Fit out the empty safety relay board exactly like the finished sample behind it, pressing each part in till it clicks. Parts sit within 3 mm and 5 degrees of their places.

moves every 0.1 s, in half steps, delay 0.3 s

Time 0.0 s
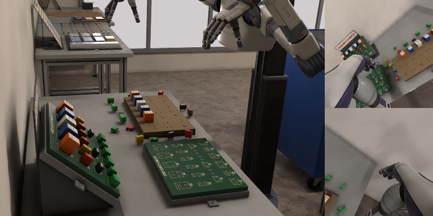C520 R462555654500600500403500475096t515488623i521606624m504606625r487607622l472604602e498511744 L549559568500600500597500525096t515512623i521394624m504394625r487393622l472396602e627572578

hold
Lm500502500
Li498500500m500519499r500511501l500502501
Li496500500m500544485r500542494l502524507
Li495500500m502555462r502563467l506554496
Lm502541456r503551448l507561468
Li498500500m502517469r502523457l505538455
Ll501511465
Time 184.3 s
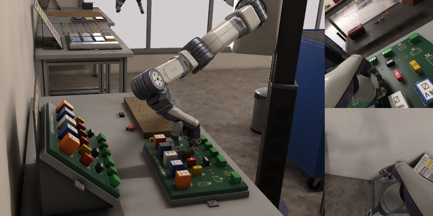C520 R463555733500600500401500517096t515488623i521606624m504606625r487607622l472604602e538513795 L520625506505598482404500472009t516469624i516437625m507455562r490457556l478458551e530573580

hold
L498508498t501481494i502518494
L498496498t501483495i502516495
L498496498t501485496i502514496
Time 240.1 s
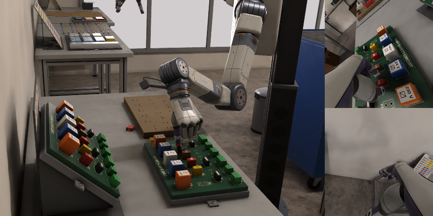C520 R463555733500600500401500517096t515488623i521606624m504606625r487607622l472604602e538513795 L517625517500600499461501592007t515468624i516437626m506455562r490457556l478459551e563612591

L500486500m500500505r500501504l500501504
L500476500i500500499m500500503r500500504l500500503
L500470500m500500502r500500502l500500502
L500474500m500500502r500500502
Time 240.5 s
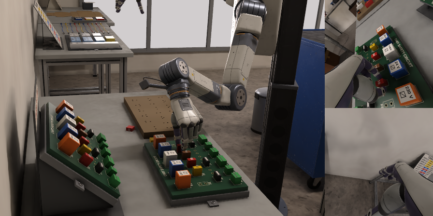C520 R463555733500600500401500517096t515488623i521606624m504606625r487607622l472604602e538513795 L517625517500600499461501592008t515470624i515436626m506456567r490458560l478460554e563612591

L500484500m500500502r500500502
Lm500500502r500500502l501500501
Lm500500502r500501501
Lr500501501
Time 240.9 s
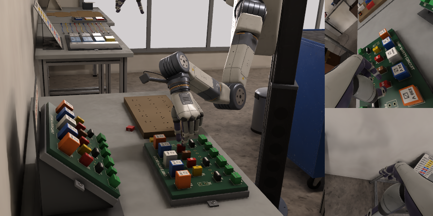C520 R463555733500600500401500517096t515488623i521606624m504606625r487607622l472604602e538513795 L517620517500600499461501592008t515470624i515436625m507456572r490459564l478460558e562610590

L500498500t501507500i500494500
L500490502500496500500
L500480504500488500500t500506500e493490491
L499482510500472500500
L498490516500454500500e453488510
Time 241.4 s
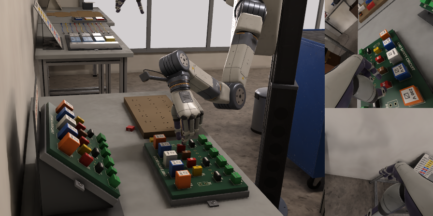C520 R463555733500600500401500517096t515488623i521606624m504606625r487607622l472604602e538513795 L517619517500600499461501592010t515471624i515435625m507456574r490460566l479460559e562610590

L497500523500440500500e421490534
L495502527500434500500e401484548
L495502529502430500500e392472553
L497500529502430500500e393458551
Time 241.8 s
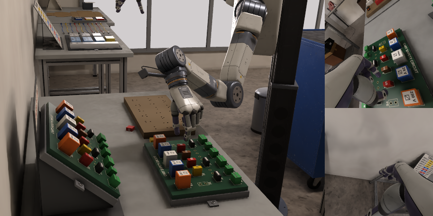C520 R463555733500600500401500517096t515488623i521606624m504606625r487607622l472604602e538513795 L517616518499600499446501584019t515477624i515430625m507456574r490460566l479460559e558608589

L497500529502430498500e395446547
L497502527500430498500e406438540
L497504527500434498500e421434528
L499506524500438498500e434434518
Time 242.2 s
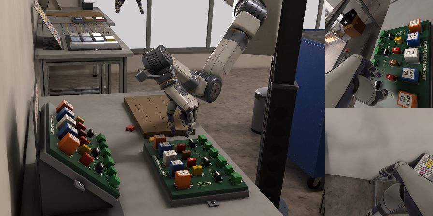C520 R463555733500600500401500517096t515488623i521606624m504606625r487607622l472604602e538513795 L516616523499600499415499552019t515477624i515430625m507456574r490460566l479460559e538603599

L498508520502448498500e451440510
L498508516500454500500e462448503
L499510512500464500500e472458501
L499512510500472500500e480468500
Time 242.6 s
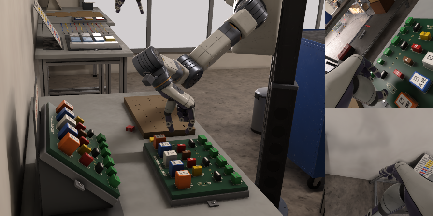C520 R463555733500600500401500517096t515488623i521606624m504606625r487607622l472604602e538513795 L516617528500600499401500510019t515477624i515430625m507456574r490460566l479460559e523591605

L499510506e488480499
hold
hold
hold
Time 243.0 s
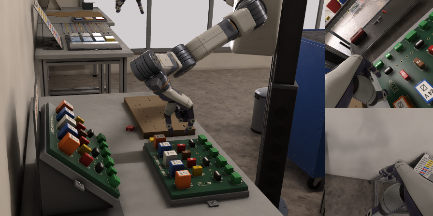C520 R463555733500600500401500517096t515488623i521606624m504606625r487607622l472604602e538513795 L516619531500600500401500484019t515477624i515430625m507456574r490460566l479460559e516583605

L495492507
L484486514e486484514
L462498533500498500500e470466532
L440520550e461454545
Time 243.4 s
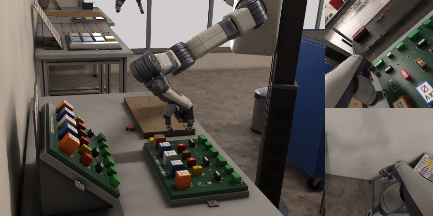C520 R463555733500600500401500517096t515488623i521606624m504606625r487607622l472604602e538513795 L516619531500600500402500482019t515477624i515430625m507456574r490460566l479460559e516582605

L430534557e463456547
L432534553e471460540
L447534543e479468527
L460532533e488478518
